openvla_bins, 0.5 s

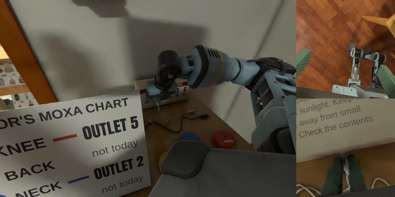R 38 12 567, -12 54 83, 95 -19 26, 11. L -361 138 -135, 0 81 58, 58 -47 66, 110. Base. Head -54 36. Camera 1188, 0 -81 -58

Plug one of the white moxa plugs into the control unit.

128 128 128 128 128 128 66 128 128 128 128 128 128 255 128 128 128 128 128
